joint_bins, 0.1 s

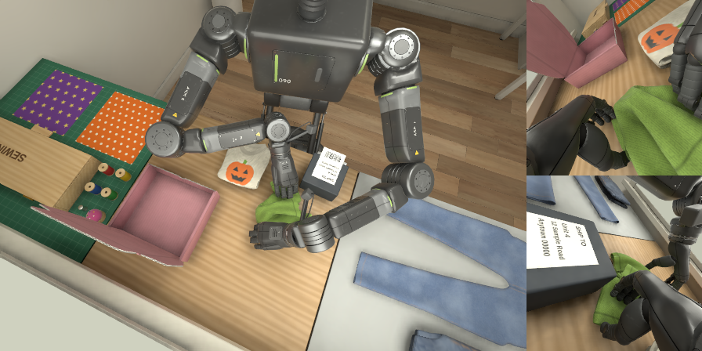R joints 76 22 -96 133 28 -90 83, 334 20 19, 1 0 -100, 89 45 1, 46, tips 15 16 124, 21 77 126, 4 78 125, -12 78 122, -28 80 109. L joints 68 22 -64 85 81 -68 -33, 508 -6 18, 0 0 -100, -9 100 0, 60, tips 15 -10 125, 21 -85 126, 4 -85 125, -12 -86 122, -28 -87 109. Torso joints 207. Base. Camera 613 -1 779, -36 -8 -93, -19 98 -1

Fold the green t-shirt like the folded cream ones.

128 129 128 128 128 129 128 125 128 128 128 128 128 128 128 128 128 128 128 128 128 128 128 128 128 128 128 128 128 128 161 128 128 128 128 128 128 128 128 128 128 128 128 128 128 128 128 128 128 128
